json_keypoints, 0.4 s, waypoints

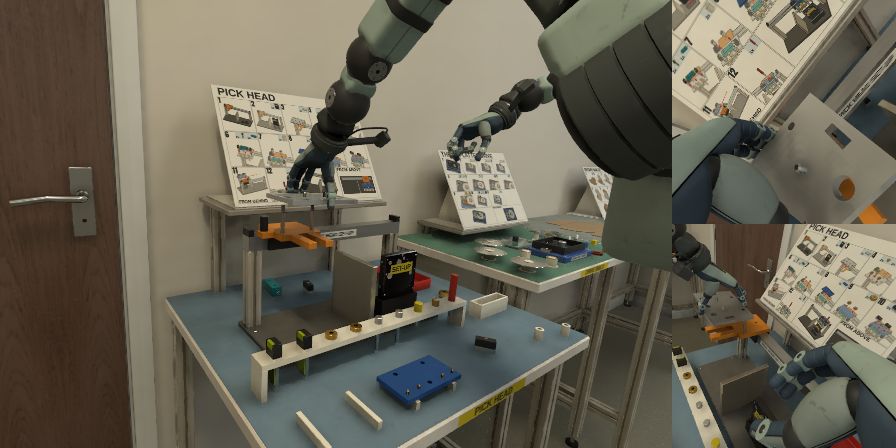R 482 -150 390, -28 50 -82, 87 50 0, 29, tips 12 18 105, 20 60 105, 5 61 105, -8 34 55. L 575 175 292, 3 1 -100, -100 0 -3, 81, tips 13 16 100, 18 -95 102, 3 -92 104, -10 -93 100. Base. Camera -27 565 401, 79 -58 -21, -58 -81 5
{"right": {"points": [516.6, -209.9, 488.4, 461.1, -161.8, 390.4, 503.9, -137.3, 390.6], "thumb": [12.3, 18.4, 104.8], "index": [20.1, 59.8, 105.0], "middle": [4.8, 60.8, 105.3], "ring": [-8.1, 34.0, 55.3]}, "left": {"points": [571.7, 174.3, 411.6, 524.8, 175.3, 290.2, 625.3, 175.4, 293.1], "thumb": [12.5, 15.6, 100.5], "index": [18.0, -94.7, 101.5], "middle": [3.3, -92.2, 103.8], "ring": [-10.2, -93.3, 100.0]}, "base": [0.0, 0.0, 0.000]}

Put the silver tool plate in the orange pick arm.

{"right": {"points": [515.4, -209.8, 489.0, 459.9, -161.8, 390.9, 502.8, -137.2, 391.1], "thumb": [12.5, 18.2, 104.2], "middle": [4.7, 60.7, 105.2], "ring": [-8.1, 34.0, 55.4]}, "left": {"points": [578.0, 175.0, 405.8, 532.4, 175.1, 283.9, 632.9, 176.1, 287.9], "thumb": [10.9, -1.4, 104.4], "index": [17.5, -79.3, 106.1], "middle": [3.3, -85.6, 104.6], "ring": [-9.7, -89.7, 101.0]}, "base": [-0.1, -0.1, 0.000]}
